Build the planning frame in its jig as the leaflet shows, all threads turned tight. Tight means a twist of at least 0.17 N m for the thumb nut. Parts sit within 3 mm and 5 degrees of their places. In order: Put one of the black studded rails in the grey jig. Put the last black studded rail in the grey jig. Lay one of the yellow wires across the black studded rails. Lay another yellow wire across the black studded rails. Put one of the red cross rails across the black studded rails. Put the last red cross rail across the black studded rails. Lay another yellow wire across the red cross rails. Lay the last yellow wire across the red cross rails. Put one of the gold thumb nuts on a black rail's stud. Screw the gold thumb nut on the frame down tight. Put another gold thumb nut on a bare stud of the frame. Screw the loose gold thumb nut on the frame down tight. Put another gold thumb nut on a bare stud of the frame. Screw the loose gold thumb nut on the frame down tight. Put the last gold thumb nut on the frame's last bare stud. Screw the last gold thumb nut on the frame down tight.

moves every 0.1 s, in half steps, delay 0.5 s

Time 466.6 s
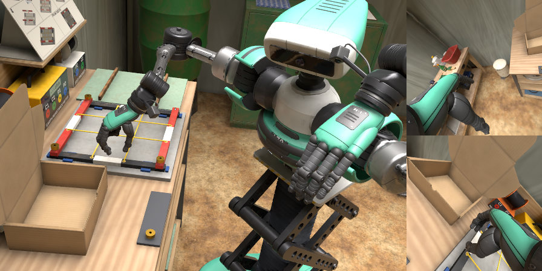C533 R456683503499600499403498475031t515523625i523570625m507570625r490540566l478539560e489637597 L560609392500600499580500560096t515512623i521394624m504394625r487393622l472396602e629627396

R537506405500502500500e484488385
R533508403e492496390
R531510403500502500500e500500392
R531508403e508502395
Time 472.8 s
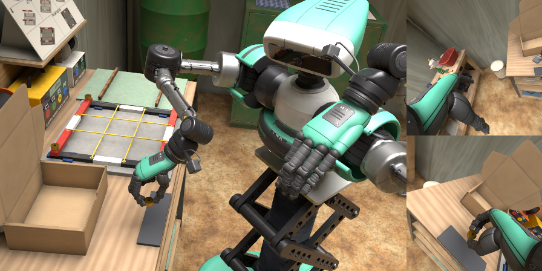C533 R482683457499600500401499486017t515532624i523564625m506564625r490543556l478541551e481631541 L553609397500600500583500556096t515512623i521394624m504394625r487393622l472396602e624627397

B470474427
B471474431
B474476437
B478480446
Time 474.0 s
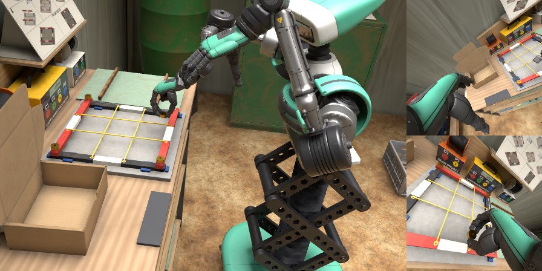C533 R483683560499600500407499537017t515532624i523564625m506564625r490543556l478541551e525631634 L515608473500600499600500507096t515512623i521394624m504394625r487393622l472396602e575627437

R508498522500492500500
R511496541500482500500
R514494559500474500500
R517494569500470500500
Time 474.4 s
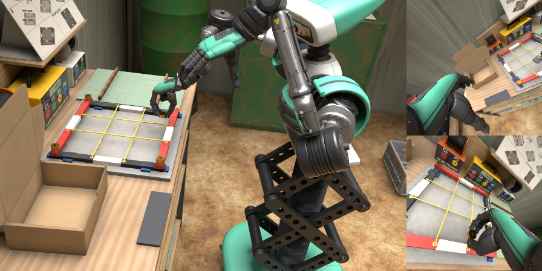C533 R483683560499600500407499537017t515532624i523564625m506564625r490543556l478541551e526631635 L514609472500600499600500506096t515512623i521394624m504394625r487393622l472396602e575627438

R519494573500468500500
R519496573500468498500t500510497l500501500e561502588
R519500571500468498500
R517504567500470500500
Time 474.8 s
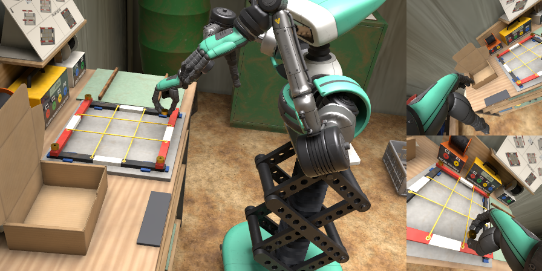C533 R485683566499600500404499529017t515532624i523564625m506564625r490543556l478541551e528631641 L515609473500600499600500506096t515512623i521394624m504394625r487393622l472396602e575627438

R514518555500476500500
R511534541500484500500
R506542526
R503540514500498498500
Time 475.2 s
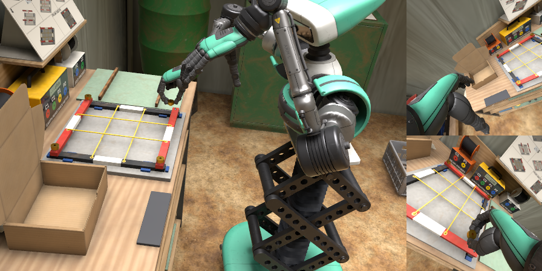C533 R489682582499600500400499505017t515531624i523564625m506564625r490543556l478542551e539632660 L515609473500600499600500506096t515512623i521394624m504394625r487393622l472396602e575627438

R502524506
hold
hold
hold
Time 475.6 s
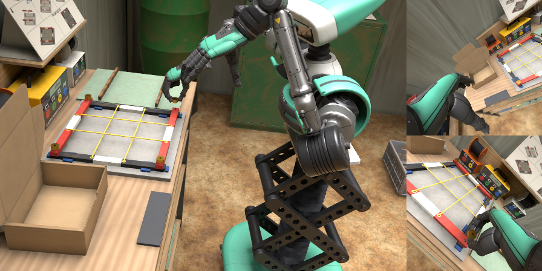C533 R491687593499600500401499489017t514531624i523564625m506564625r490543556l478542551e552636673 L515609473500600499600500506096t515512623i521394624m504394625r487393622l472396602e575627438

R500500500
hold
hold
hold
hold
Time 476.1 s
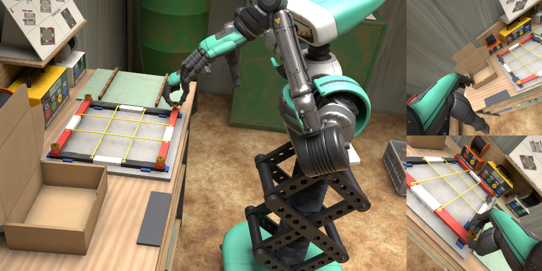C533 R492691594500600500401500489017t514531624i523564625m506564625r490543556l478542551e554638675 L515609473500600499600500506096t515512623i521394624m504394625r487393622l472396602e575627438

hold
R498498500
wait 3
R500500502500500502500
R502502502
R502506502
hold
R500504500
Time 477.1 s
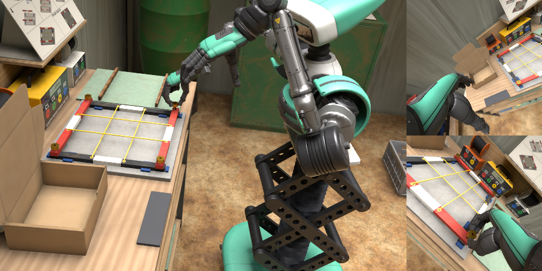C533 R491691594500600500401500489017t514531624i523564625m506564625r490543556l478542551e554638674 L515609473500600499600500506096t515512623i521394624m504394625r487393622l472396602e575627438

R500504500
R500504500
R500504500
R502506500
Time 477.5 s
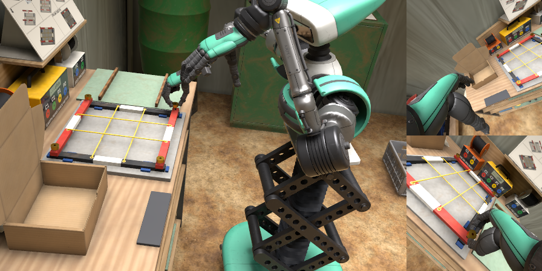C533 R492692594499600500401499489017t514531624i523564625m506564625r490543556l478542551e554639675 L515609473500600499600500506096t515512623i521394624m504394625r487393622l472396602e575627438

R502508500
R500500500
hold
Rt502510497i499494498
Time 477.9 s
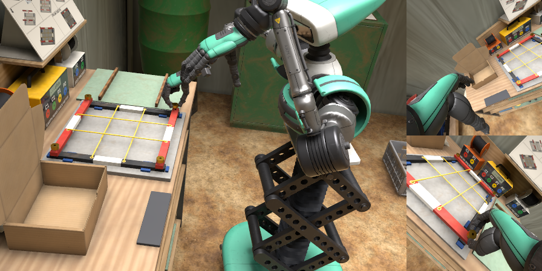C533 R491693594499600500401499489017t514531624i523564625m506564625r490543556l478542551e554639675 L515609473500600499600500506096t515512623i521394624m504394625r487393622l472396602e575627438

R500500500
hold
hold
hold
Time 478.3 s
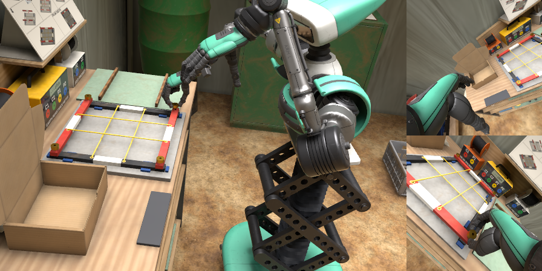C533 R491693594499600500401499489017t514531624i523564625m506564625r490543556l478542551e554639675 L515609473500600499600500506096t515512623i521394624m504394625r487393622l472396602e575627438

R502498500
hold
hold
R500500500
R500502500
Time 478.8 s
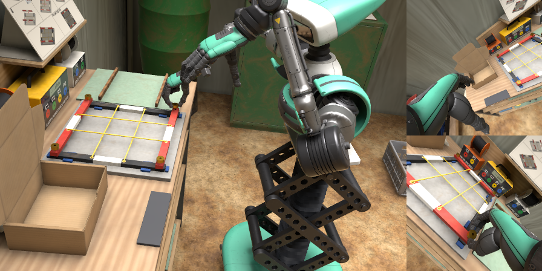C533 R491693594499600500401499489017t515531624i523564624m506563625r490543556l478542551e554639675 L515609473500600499600500507096t515512623i521394624m504394625r487393622l472396602e575627438

hold
R500502500
hold
hold
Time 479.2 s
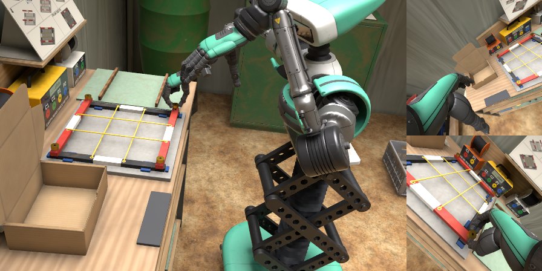C533 R492693594499600500401499489017t515531624i523564624m506563625r490543556l478542551e554639675 L515609473500600499600500506096t515512623i521394624m504394625r487393622l472396602e575627438

R500500498
hold
R502500500
hold
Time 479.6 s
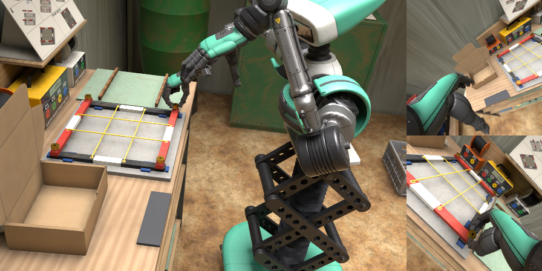C533 R492693594499600500401499489017t515531624i523564624m506563625r490543556l478542551e554639675 L515609473500600499600500506096t515512623i521394624m504394625r487393622l472396602e575627438

hold
R500498502
R498498502
hold
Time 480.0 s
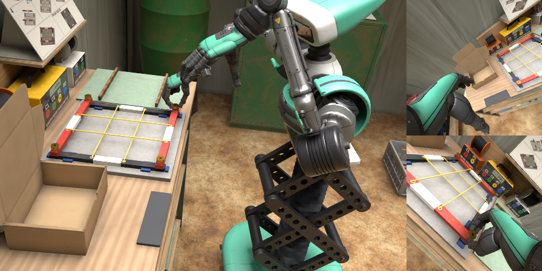C533 R492694594499600500401499489017t515531624i523564624m506563624r490543556l478542551e554639675 L515609473500600499600500506096t515512623i521394624m504394625r487393622l472396602e575627438

hold
R500498498
hold
R500500500
R500502500
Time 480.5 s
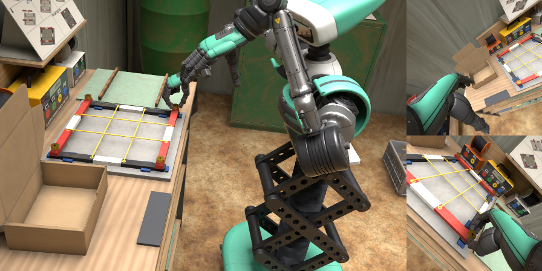C533 R492694594499600500401499489017t515531624i523564624m506563624r490543556l478542551e554639675 L515609473500600499600500507096t515512623i521394624m504394625r487393622l472396602e575627438

R500504500
R500504500
hold
hold
hold
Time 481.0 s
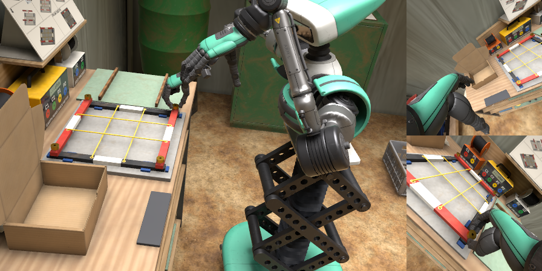C533 R492694594499600500401499489017t515531624i523563624m506563624r490543556l478542551e554639675 L515609473500600499600500506096t515512623i521394624m504394625r487393622l472396602e575627438

R500504500500506498500
R500504500500518498500t500511498
R500504500500556498500
R500504500500594500500e431496441
R500504498502610500500
R500504498502614500500e423498413
R500506498502614498500e433470407
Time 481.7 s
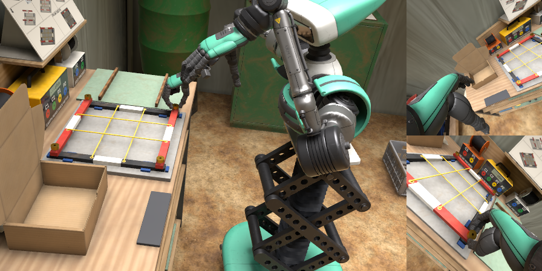C533 R492694594499600500400499493017t515531624i523563624m506563624r490543556l478542551e554639675 L515609473500600499600500506096t515512623i521394624m504394625r487393622l472396602e575627438

R502504500502614498500e447440406
R502504500502614498500e463426410
R502504500502608500500e476432418
R502502500502568500500t503511497e488454445
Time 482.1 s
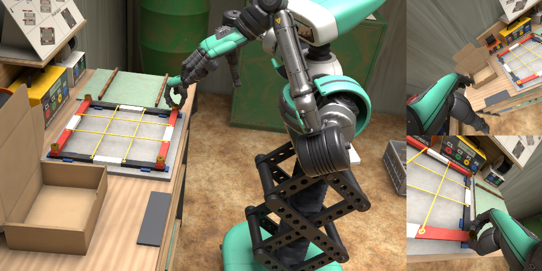C533 R492694594499600499417500556017t513531624i523563624m506563624r490543556l478542551e542639664 L515609473500600499600500507096t515512623i521394624m504394625r487393622l472396602e575627438

hold
R502502502500506498500
hold
hold
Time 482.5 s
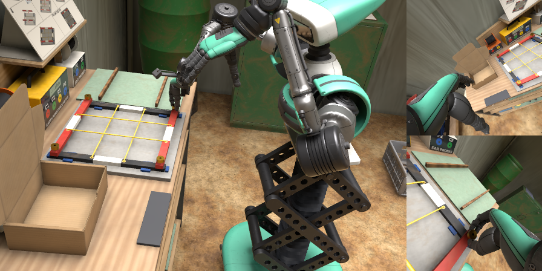C533 R491694594500600499486501599017t513531624i523563624m506563624r490543556l478542551e531629645 L515609473500600499600500506096t515512623i521394624m504394625r487393622l472396602e575627438

R502502500500498500500t501508498i499496499m500496499
R502504500500494500500t500503500i500498500m500499500e502488496
R500502500500492500500t500499500i500501500m500501500e502484494
R500502500500490500500t500499500i500501500e504484496
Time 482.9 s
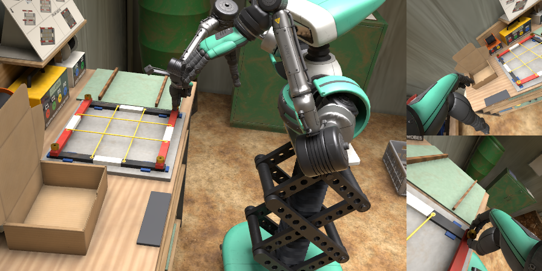C533 R491694594499600500507500600017t514531624i523564624m506563624r490543556l478542551e529623639 L515609473500600499600500506096t515512623i521394624m504394625r487393622l472396602e574627438

R502502500502480500500t500498500i500502500m500502500e504488500
R500500500500464500500t500498500i500502500m500503500
R500498500500434500500t500497500i500503500m500504500
R500496500500408500500m500502500
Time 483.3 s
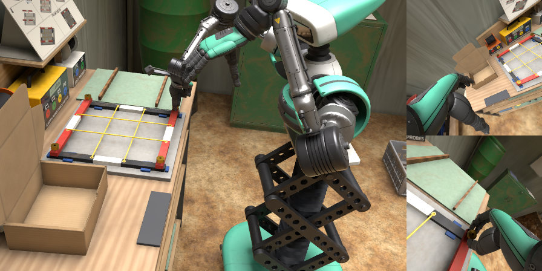C533 R491694594499600500504500600018t514530625i524564625m506564625r490543556l478542551e529622638 L515609473500600499600500506096t515512623i521394624m504394625r487393622l472396602e574627438

R502498500500396500500t500496500i500502500m500501500r500499502l500499501
R502498502500394500500r500500504l500500503
R500498500500392500500t501498500m500501501r500499504l500499503e556502586
R500500502500392500500i500500501r500498506l501498506
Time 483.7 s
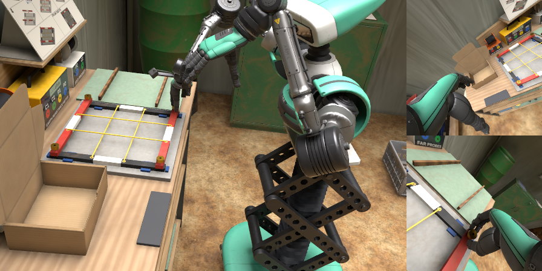C533 R491695594499600500483500598023t514528625i524567625m506566625r490543556l478542551e531619639 L515609473500600499600500507096t515512623i521394624m504394625r487393622l472396602e574627438

R500500502498394500500r500498505l501499503
R500500502498396500500r500500503l500500503
R500500502498402500500r500500502l500500502
R500498502498410500500r500500502
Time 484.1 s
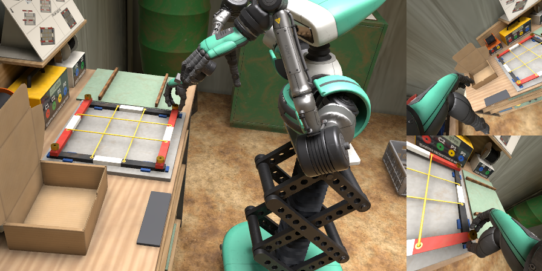C533 R491694594500600500418500558029t514524625i524569625m506568625r490543558l478542553e538618653 L515609473500600499600500506096t515512623i521394624m504394625r487393622l472396602e574627438

R498498502498416500500e532512524
R496500502498422500500r500499501
R496498500498426500500l501499501e503530510
R498500502498424500500e492548505 Le500498500
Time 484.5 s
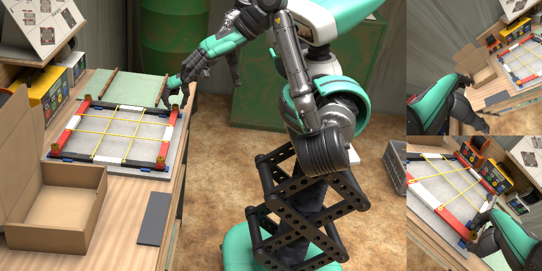C533 R492694594500600501402500482030t515524625i524569626m506569626r490541564l478540557e552623670 L515609473500600499600500506096t515512623i521394624m504394625r487393622l472396602e575627438

R498500504500422500500e482550495
R498500502500416500500
R500502500500404500500
R500500498500396500500
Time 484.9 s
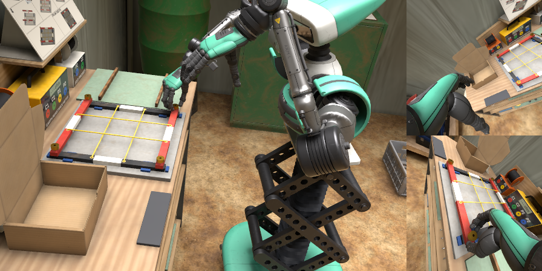C533 R491694594499600501430500429030t515524625i524569626m506569626r490540566l478540559e559626676 L515609473500600499600500506096t515512623i521394624m504394625r487393622l472396602e575627438

R500498498500392500500
R500500498500392500500
R500500498500392500500e432502423
R500500498500404500500
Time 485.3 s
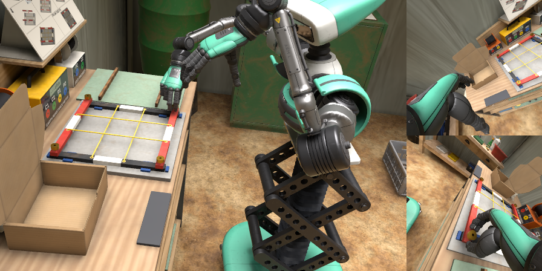C533 R491694594499600501484501401030t515524625i524569626m506569626r490540566l479539559e555635675 L515609473500600499600500506096t515512623i521394624m504394625r487393622l472396602e575627438

R498498500502446500500
hold
R500498502502498500500
hold
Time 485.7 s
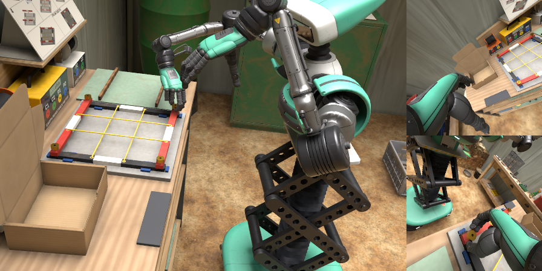C533 R491694594499600499559500419030t515524625i524569626m506569626r490540566l479539559e542639664 L515609473500600499600500507096t515512623i521394624m504394625r487393622l472396602e575627438

R500500500
hold
Rt500502500i500498500m500498500
Rt500506500i500494500m500494500
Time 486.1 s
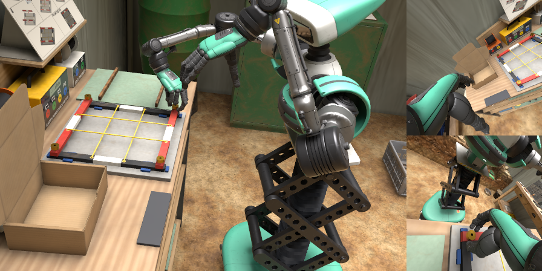C533 R491694594500600499583500444030t515524625i524569626m506569626r490540566l479539559e534639654 L515609473500600499600500506096t515512623i521394624m504394625r487393622l472396602e574627438

R498500502500504500500
R498500502500510500500t500505500i500495500m500495500
R500500500500516500500t500506499i500496499m500497499
R500500500500544502500t501515495i499492497m500494497r500500498l500500498
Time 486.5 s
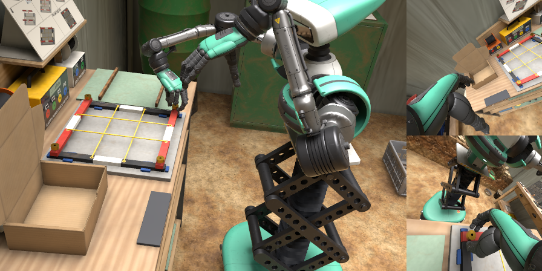C533 R491694594500600499583500444030t515524625i524569626m506569626r490540566l479539559e534639654 L515609473500600499600500506096t515512623i521394624m504394625r487393622l472396602e575627438

R500500502500582502500t502519493i498490496m500493496r500500497e547492561
R500500502500604500500t502514495i498493497m500495497r500500497l501500497
R502498502500608500500t503515496i498491498m500494498r500500497
R502498500498606500500t504517495i499489497m500493498r500500497l501501497e571488563
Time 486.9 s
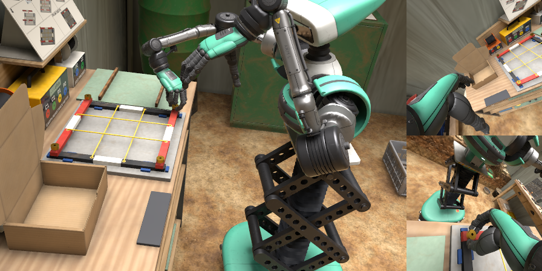C533 R491694594500600500580500440019t515530625i524564626m506563626r490540566l479539559e534639654 L515609473500600499600500506096t515512623i521394624m504394625r487393622l472396602e575627438

R502498500498602502500t504520493i499488497m499492497r500500497
R502498500500596502500t504519494i498490497m499493497r500500497l500500498
R502498498500588500500t504515495i498492498m500495498r500500497l500500498
R502500498500582500500t504511497i498494498m500497499l500500498
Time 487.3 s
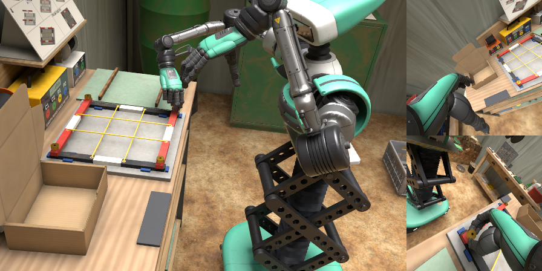C533 R491694594500600501531501405015t514532624i524563625m506561624r490540563l479539557e543638665 L515609473500600499600500506096t515512623i521394624m504394625r487393622l472396602e575627438

R502500498500580502500t504510497m500498499r500501498l500501498
R502500498500582502500t504509498i499495499
R500500498500584500500t504509498m500499500r499501499l500501499
R500498498502590500500t504510498m500498500r499501499l500501499
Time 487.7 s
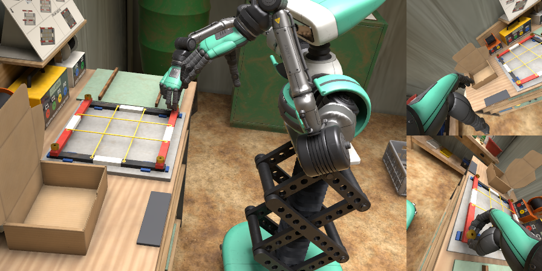C533 R491694594500600501458500409015t513531624i524562625m506560624r491540559l479539554e556636676 L515609473500600499600500506096t515512623i521394624m504394625r487393622l472396602e575627438

R500498496502596502500e445484460
R498500496502604502500t504508498i499496498r500502499
R498500496502608500500t505507498m500499499r500502500
R498498496502610500500t504505499i500498499r500501501l500500501e419482412
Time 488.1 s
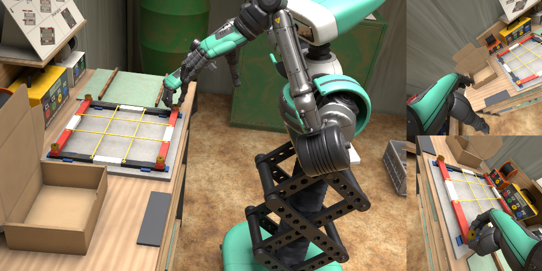C533 R491694594500600500414500449016t514530624i524563626m506561624r491540557l479540552e560635678 L515609473500600499600500506096t515512623i521394624m504394625r487393622l472396602e575627438

R498498496504610500500t505507499r500500502l500499502
R496498496504610500500t506511497i500495499m500497499e435494406
R496500494502610500500t506515496i499494499m500496499l501500500e449472405
R496498496502610500500t506514496r500500499e465444408
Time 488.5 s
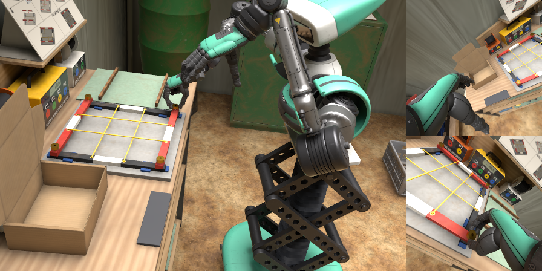C533 R491694594500600499402500520017t513530624i523562625m506561625r490542556l478541551e550632671 L515609473500600499600500506096t515512623i521394624m504394625r487393622l472396602e574627438

R496498498502604500500t506512497m500495498r500501498l500501499e477438411 Le502498500
R496498498502570498500t506511497m500495498l500501499e487464439
R494496498502528498500t505509497i499494498m500496498
Rt504508498m500497499
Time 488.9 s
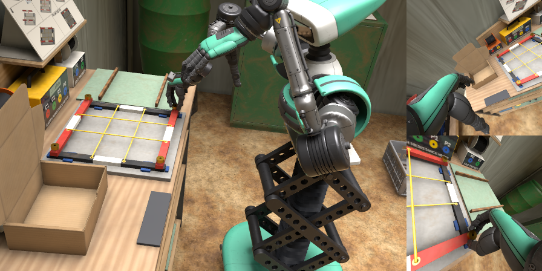C533 R492695594500600499448501585016t514530624i524563625m506561625r490542558l478540553e535630653 L515609473500600499600500507096t515512623i521394624m504394625r487393622l472396602e575627438

Rt504507498i499494498
Rt504510498i499493498m500495498
R500500498500500500500t505511497
hold
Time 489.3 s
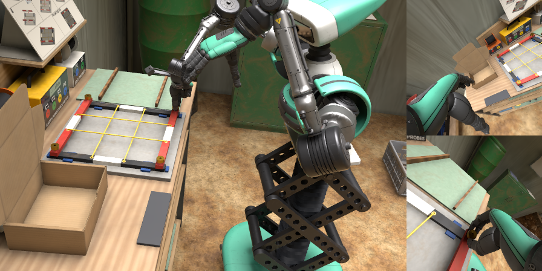C533 R492695594500600500506500600016t515531624i524564626m506562625r490543556l478542551e530620638 L515609473500600499600500507096t515512623i521394624m504394625r487393622l472396602e575627438

Ri499492498
Rt503510497
R500500500500500500500
hold
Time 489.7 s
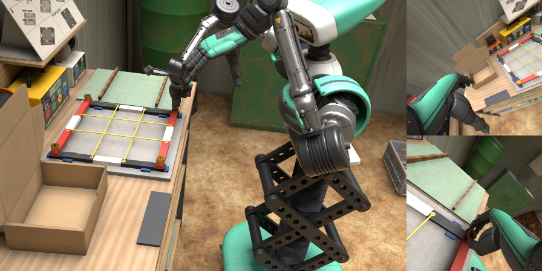C533 R491695594500600500507500600016t515531624i524564626m506562625r490543556l478542551e530620637 L515609473500600499600500506096t515512623i521394624m504394625r487393622l472396602e575627438

hold
hold
R500500500
hold
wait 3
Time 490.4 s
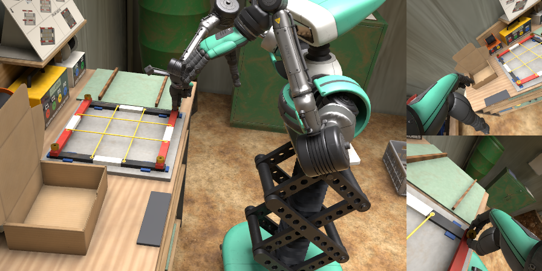C533 R492695594500600500507500600016t516531624i524564626m506561625r490543556l478542551e530620637 L515609473500600499600500506096t515512623i521394624m504394625r487393622l472396602e575627438

R498498498500498500500t501505499i499496499m500498499
R494498498500494500500t500499500i500501500m500501500
R494498498500492500500
R498498498500490500500t501498500i500501500m500501500
R500498498500480500500t501498500i500502500m500502500
R500498498500464502500t500497500i500503500m500503500
R500498500500434500500t500496500i500505500m500505500r500500503l500500502
R502500502500406500500i500503500m501505500r500498506l500499503e530478550
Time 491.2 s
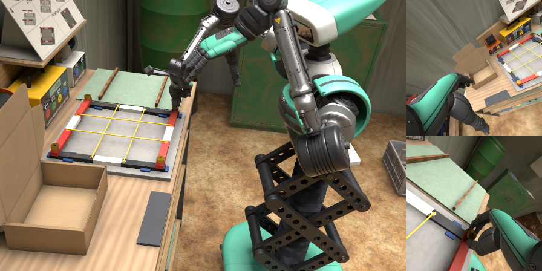C533 R491695594500600500505500600019t515530624i524565626m506563625r490543556l478542551e530620637 L515609473500600499600500506096t515512623i521394624m504394625r487393622l472396602e575627438

R502500502500394500500t500498500r500499504l500499503
R504498500500394500500i499499499m501501500r500497504l501498505
R502498502500394500500t499499500r500498504e556502586
R502500502500392500500m500499500l500499504
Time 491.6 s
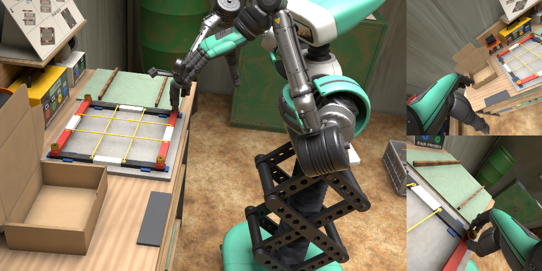C533 R491694593499600500483500599025t516527624i524568626m506566625r490543556l478542551e531619639 L515609473500600499600500506096t515512623i521394624m504394625r487393622l472396602e575627438

R502500500498392500500l500500502e569546593
R502500500498394500500r500501501e571564589
R500500504500400500500r500501501
R498502504500406500500
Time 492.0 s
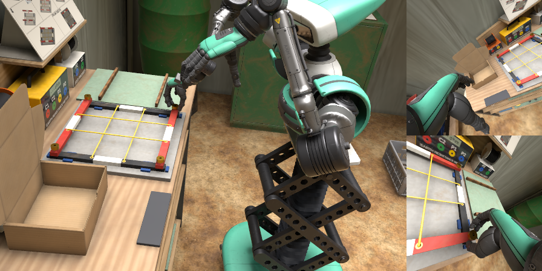C533 R491694594500600500418500558030t516525624i524569625m507570625r490540562l479540556e538616652 L515609473500600499600500506096t515512623i521394624m504394625r487393622l472396602e575627438

R496500502498414500500
R498500502498420500500
R498498502498422498500
R498498502498422498500e488534499 Le498500500
